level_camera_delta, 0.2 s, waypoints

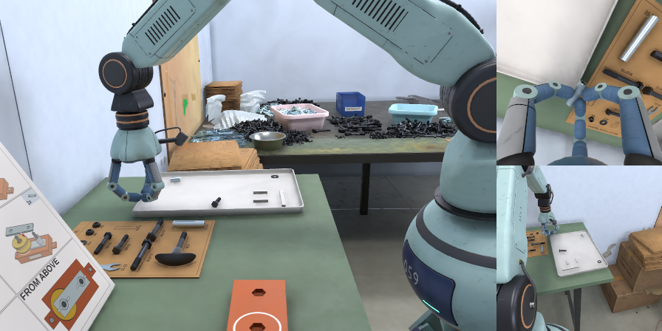R -222 310 771, 0 100 0, -14 0 -99, 11, tips 0 -17 132, 11 7 131, -9 7 131. Base. Camera 351, -1 30 95, 100 3 0

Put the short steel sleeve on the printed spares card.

R480507461499489501489t500503498i499498499m502497498 B500500500
